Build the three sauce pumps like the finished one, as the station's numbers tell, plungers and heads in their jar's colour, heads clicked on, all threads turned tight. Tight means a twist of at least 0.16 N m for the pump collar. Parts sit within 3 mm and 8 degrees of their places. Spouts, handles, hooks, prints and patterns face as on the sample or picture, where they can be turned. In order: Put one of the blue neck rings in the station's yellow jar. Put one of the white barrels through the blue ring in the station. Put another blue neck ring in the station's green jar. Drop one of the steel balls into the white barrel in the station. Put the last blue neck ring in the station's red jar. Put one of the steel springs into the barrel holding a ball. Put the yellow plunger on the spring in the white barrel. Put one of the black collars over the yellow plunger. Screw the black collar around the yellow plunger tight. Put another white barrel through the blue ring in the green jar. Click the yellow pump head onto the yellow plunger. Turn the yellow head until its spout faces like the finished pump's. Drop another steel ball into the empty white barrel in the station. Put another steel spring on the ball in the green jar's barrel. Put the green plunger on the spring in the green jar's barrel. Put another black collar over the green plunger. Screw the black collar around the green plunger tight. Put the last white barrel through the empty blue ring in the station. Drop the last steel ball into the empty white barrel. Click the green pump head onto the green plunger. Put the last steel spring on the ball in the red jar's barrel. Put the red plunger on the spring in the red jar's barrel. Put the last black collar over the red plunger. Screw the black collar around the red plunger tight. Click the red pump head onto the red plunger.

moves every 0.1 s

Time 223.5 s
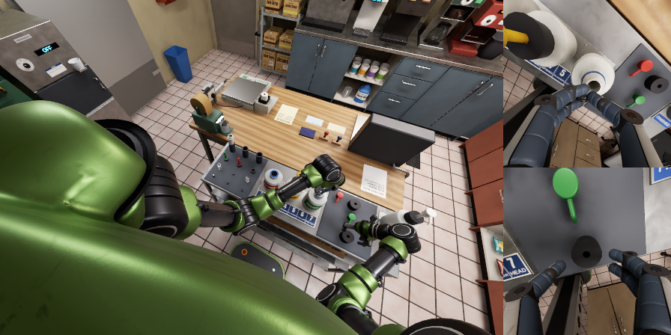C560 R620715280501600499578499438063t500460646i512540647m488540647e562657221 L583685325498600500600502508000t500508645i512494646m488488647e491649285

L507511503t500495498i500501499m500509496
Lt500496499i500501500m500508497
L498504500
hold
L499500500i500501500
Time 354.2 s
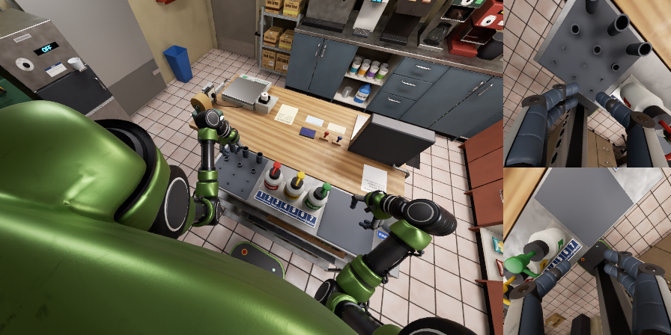C560 R603662291500600500537500407048t500467645i512533647m488532646e562657223 L475673371500600500599500513024t500522645i512481647m488479647e458654291

hold
R499500499
hold
hold
hold
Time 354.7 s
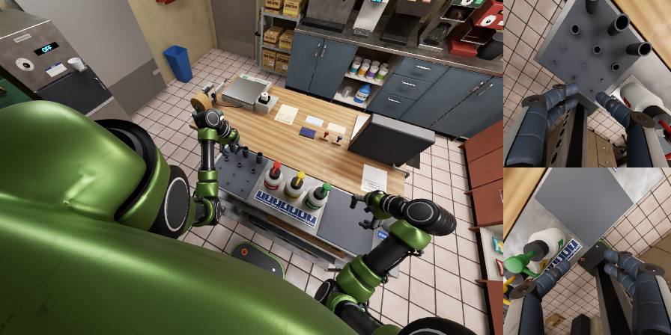C560 R603662291500600500537500407048t500467645i512533647m488532646e562657223 L475673371500600500599500513024t500522645i512481647m488479647e458654291

done
